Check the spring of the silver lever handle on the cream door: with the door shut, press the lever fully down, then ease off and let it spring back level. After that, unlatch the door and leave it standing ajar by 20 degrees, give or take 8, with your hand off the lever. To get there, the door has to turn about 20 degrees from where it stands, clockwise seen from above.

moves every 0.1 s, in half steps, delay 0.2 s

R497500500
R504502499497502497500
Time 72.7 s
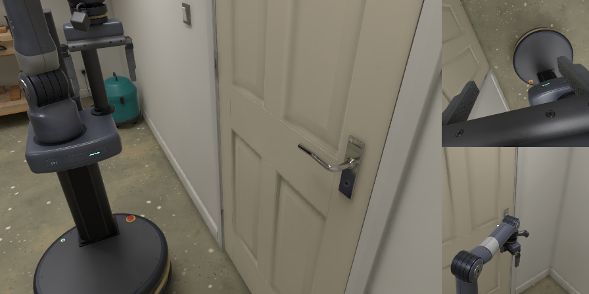C532 R434562418501600499409500459110e371493474

R512506498493502495494
R529518494487506490500
R546530489479510484494
R559536489475512480500
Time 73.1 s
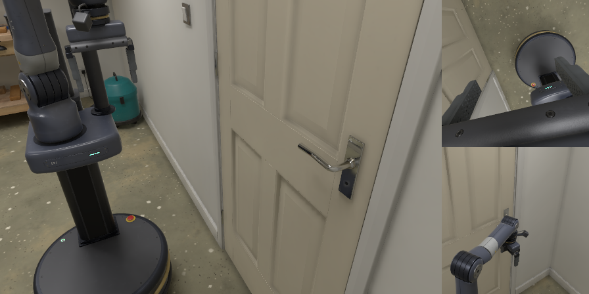C532 R437564417504600494408502461104e371493474

R565538489475512474495
R566538488477512473500
R569538488478512469494
R572538489481510466500
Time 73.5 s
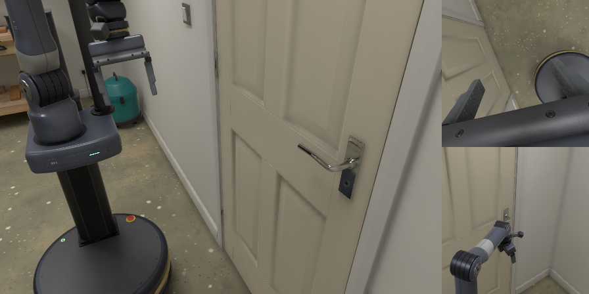C532 R451573414520595475406511468093e372494474

R572538489484510466494
R570538490489508465500
R572536491492506462495
R572536491494506463500
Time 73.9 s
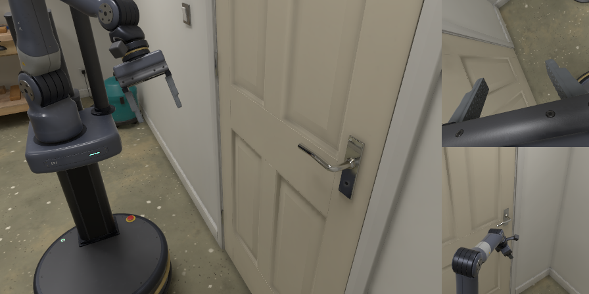C532 R467581412540584462409531473081e378495472

R573536493499504462495
R571534494503504461500
R567532495504502462495
R566532494507500462500
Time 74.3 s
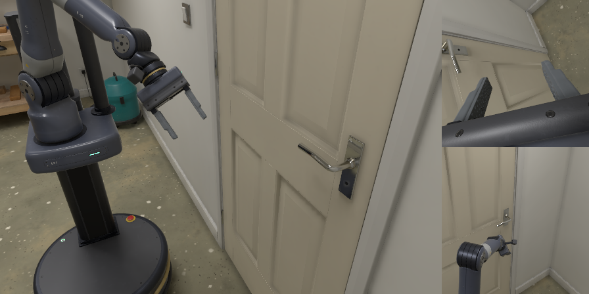C532 R483589410560569459420555476071e389498467

R566530494510500462495
R564528495511498464500
R561526498511494464500
R556522497514494464500
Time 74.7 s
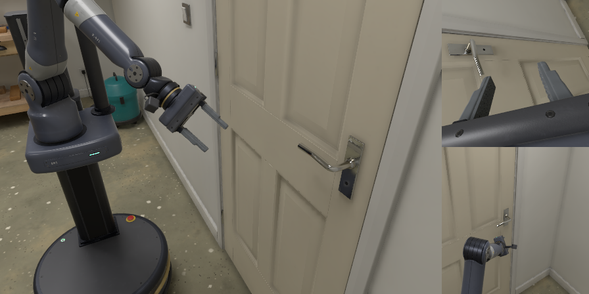C532 R498596409577553464438576480061e401505460

R556522497515494466500
R554516499514492467500
R552516500515492466500
R548514498515490466500
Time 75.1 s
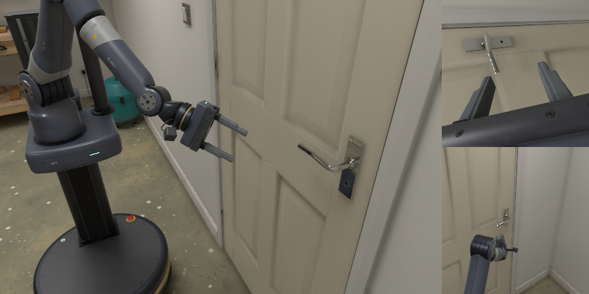C532 R511601409590535473461591486061e413514452

R548512498515488466500
R545508501515488469500
R545504501512486468500
R537500500509488474500
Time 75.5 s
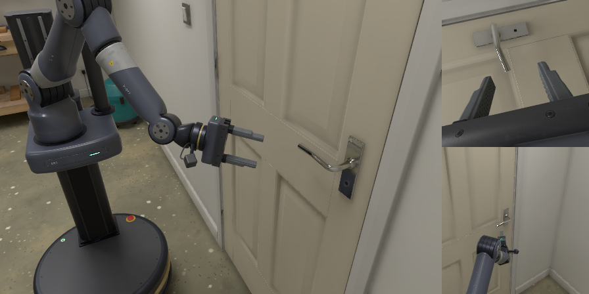C532 R522604408598514484485599495061e422527444

R521498500506492482500
R508496501502496490500
hold
R498496501
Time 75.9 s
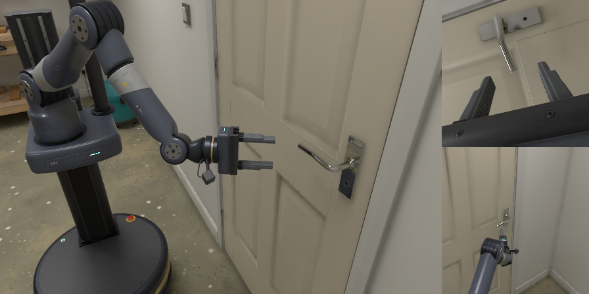C532 R528604408600501491499600500061e427536440

hold
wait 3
R496496501
hold
hold
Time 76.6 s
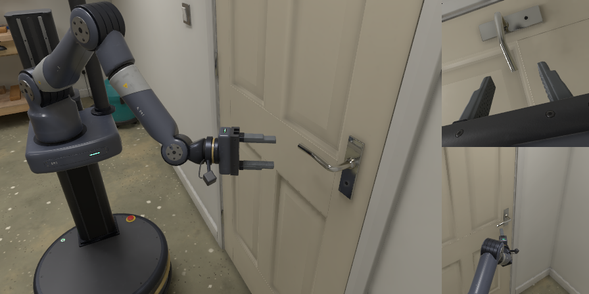C532 R528604408600500491500600500061e427535441

R500496500502500499491
R510494499
R523492499500500500482
R541488499
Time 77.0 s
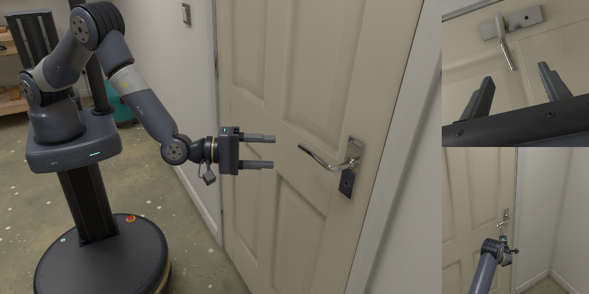C532 R529603408600500491500600500054e428536441

R560486499
R568490497
R569494494
R557498496
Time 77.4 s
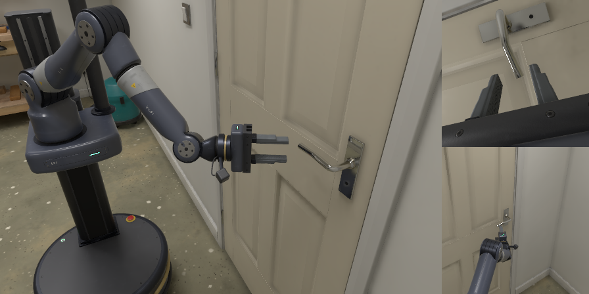C532 R540601408600500491500600500040e432541442

R546502498
R527506498
R516512500499498498500
R506520500492498497500
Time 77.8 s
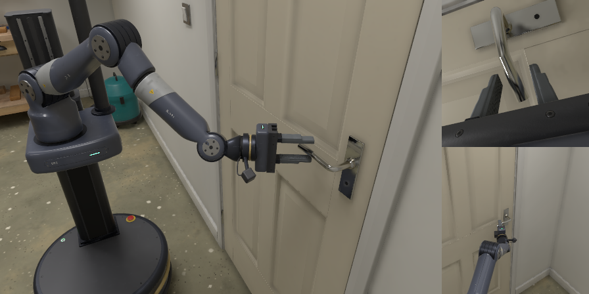C532 R552601407600500491500600500040e436548442

R500526497485500492500
R499530496477502488500
R501542492471502488500
R502540487468500488500
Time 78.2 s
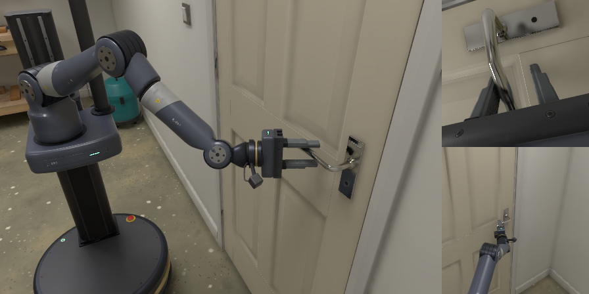C532 R554605406599494492505600492042e438556441

R504540486467500486500
R506538482467500486500
R506538479468500488500
R508538475468502488500
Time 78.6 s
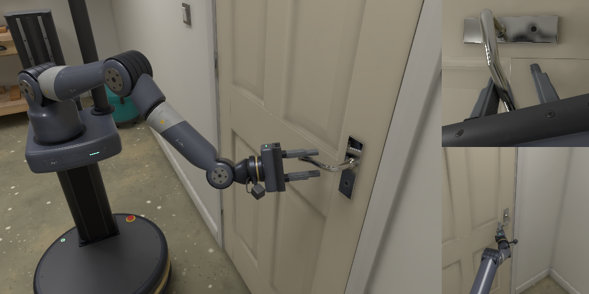C532 R555611404598481495516593467042e441570438

R509536474471502488500
R509532474477500491500
R506528476485500495500
R503522482493502498500
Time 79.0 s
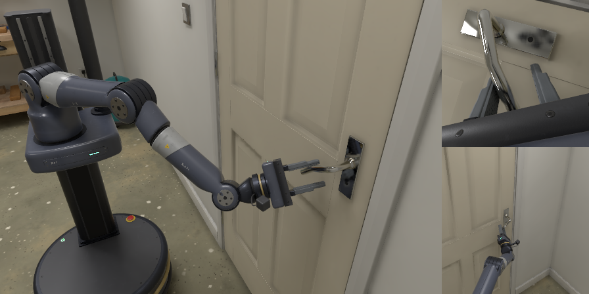C532 R556615401595469501526580446043e440588435

R501522483500504503506
R501522483
hold
hold
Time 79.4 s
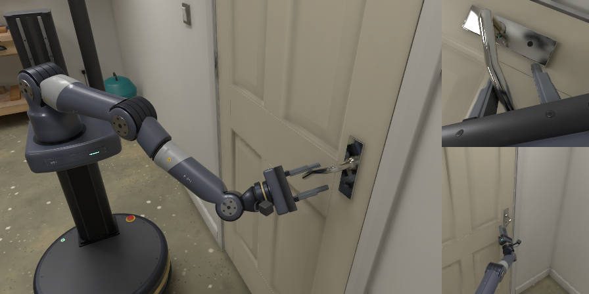C532 R557615401594466503529575440044e440592435

hold
R499514490509502508500
R495508497518502511500
R493498504526500515500
R491490508533500517500
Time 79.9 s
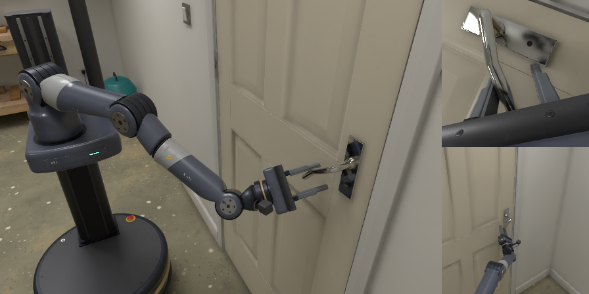C532 R556615401595468501527579444042e440587436

R489488509537502518500
R489486509537502518500
R491486508537500518500
R491484508538500520500
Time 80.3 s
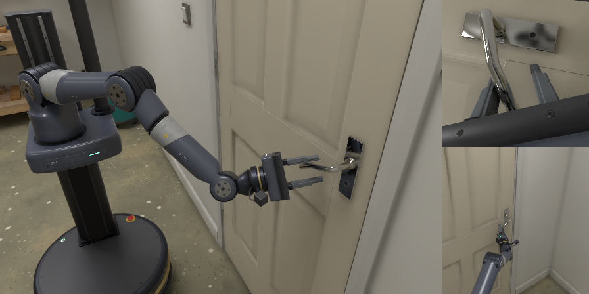C532 R555611404598480495517592465041e441569438

R491484505535500520500
R491482505534500518500
R493484504529502515500
R494482502523502512500
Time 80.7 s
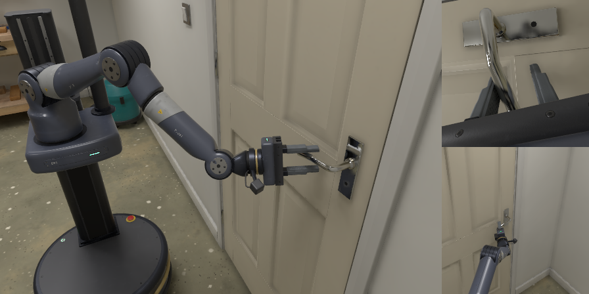C532 R554606406599494492505599489041e438555441

R496484501
R496482501504500502500
R496480501
R496486501
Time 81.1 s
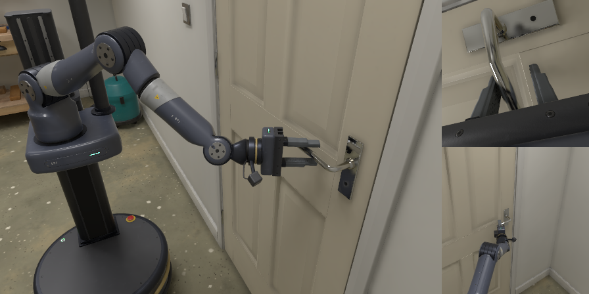C532 R553602406600500491500600500040e436549442

R498492501
hold
hold
hold
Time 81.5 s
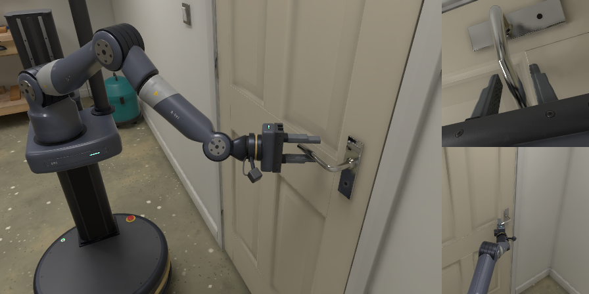C532 R553601407600500491500600500040e436548443

R496498501500500500460
hold
hold
hold
hold
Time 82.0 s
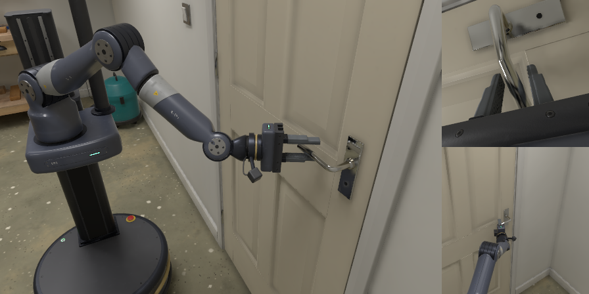C532 R553601407600500491500600500025e436548443

hold
R497498500499500498500
R497506500496500495500
R499518498489500493500
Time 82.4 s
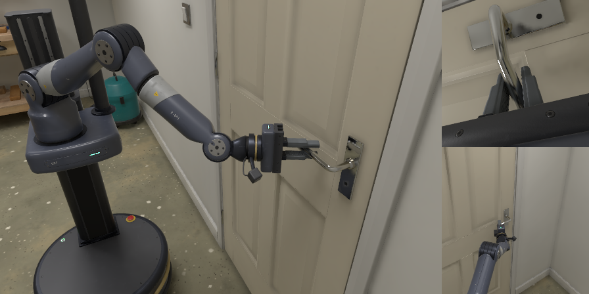C532 R553601407600499491500600498018e436549443

R499532496479500491500
R500546494472500489500
R502552490472500489500
R501554486472502489500
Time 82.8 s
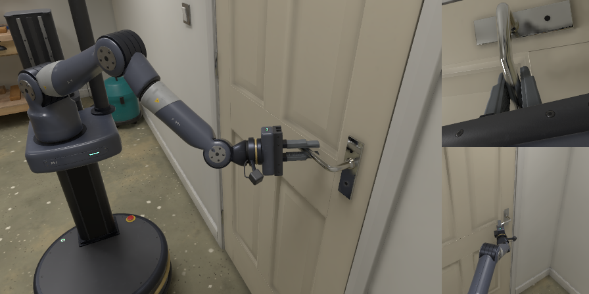C532 R554602407599489493509598482016e439556441

R503554482472502489500
R506552479475500490500
R508548475478500493500
R506544474482502494500
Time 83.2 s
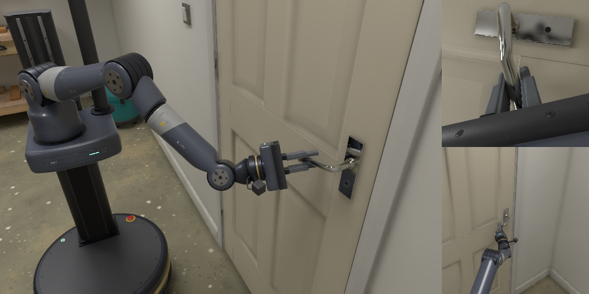C532 R554608406597475497522587456016e441572438

R505536475489502496500
R498530476497504500500
R486526475504506505500
R471522469507508505500
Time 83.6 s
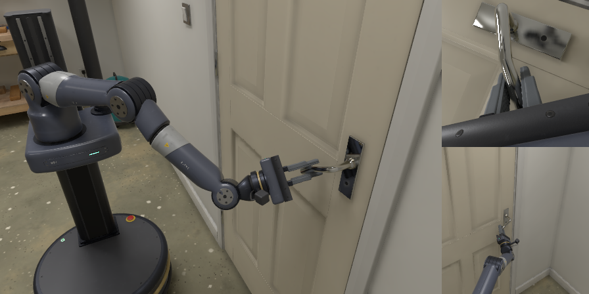C532 R555612404594467503528576442016e441582436

R457522465507508505500
R448520463511510507500
R442516466518512508500
R436510471526512512500
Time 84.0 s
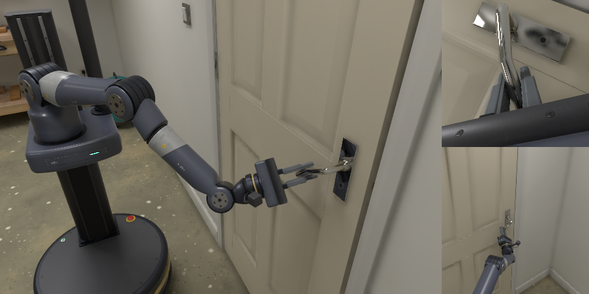C532 R549612401594466499526575440016e439575434

R431504475536514514500
R425500477540514516500
R423496481543514516500
R423494484544514515500
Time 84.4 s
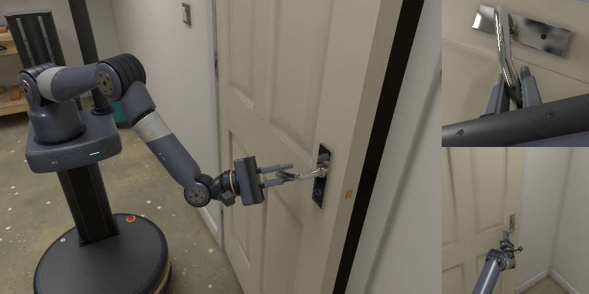C532 R534609398595473486517585450017e435557434

R425494486543512513500
R429494487540512510500
R430494489540512510500
R433494492538512510500
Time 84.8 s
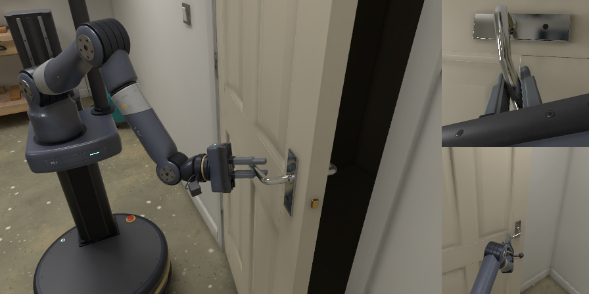C532 R518604396594485471507596473017e427538437

R438496492531510508500
R449500493524508506500
R459500495518506503500
R471496496514504501500
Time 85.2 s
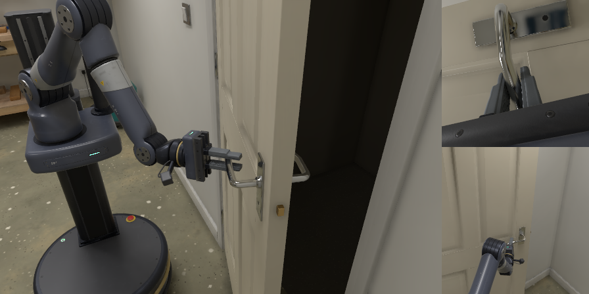C532 R504601395592496461501600493017e420527440

R479494497510504499500
R487494498
hold
R497494500
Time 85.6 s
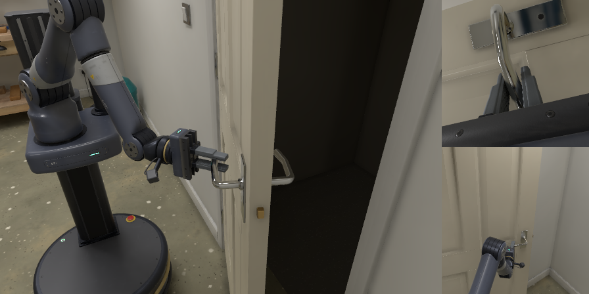C532 R499601395591499458500600496018e418525440

hold
hold
R497494500507500499510
hold
hold
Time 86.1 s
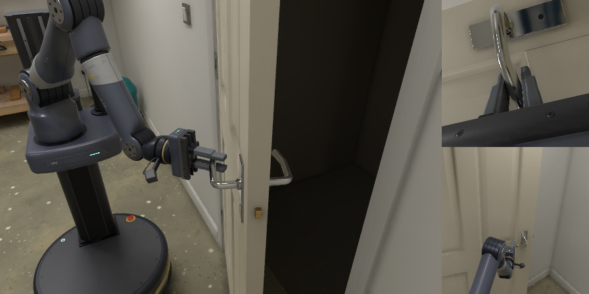C532 R499601395591498458500600497022e417525440

hold
R491500505503500500517
R479500510
R457500518500500500523
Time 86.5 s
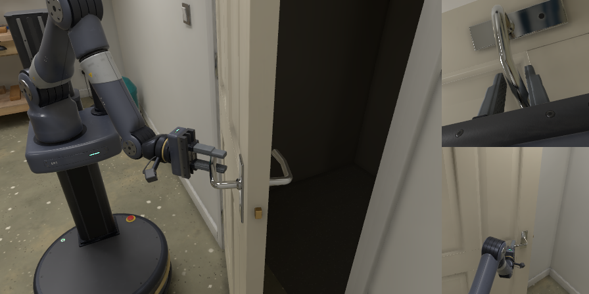C532 R498600395591500458500600500037e417524440

R434498530
R416498537
R412498538
R424498534
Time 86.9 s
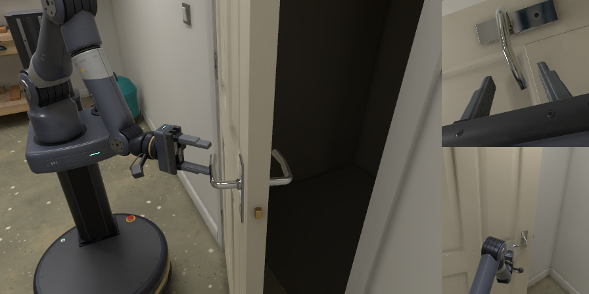C532 R486601401591500458500600500060e413520441

R450498524
R472498513
R488500505
hold
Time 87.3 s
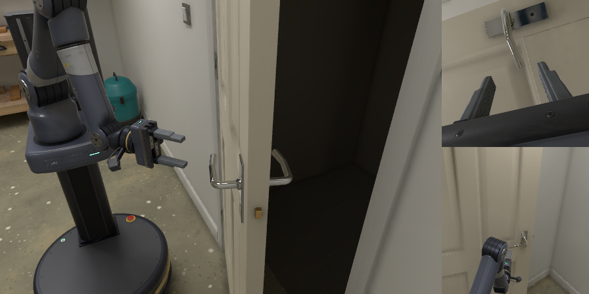C532 R474600406591500458500600500060e409518441

hold
hold
hold
hold
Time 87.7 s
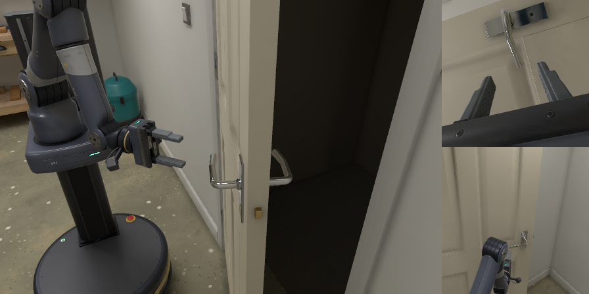C532 R474601406591500458500600499060e409518441

hold
hold
hold
hold
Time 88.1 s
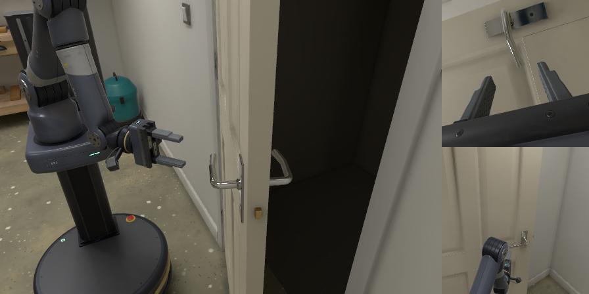C532 R474601406591500458500600499060e409518441

hold
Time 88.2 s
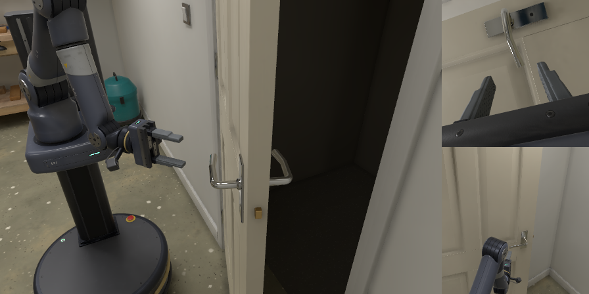C532 R474601406591500458500600499060e409518441

hold
hold
hold
hold
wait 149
done
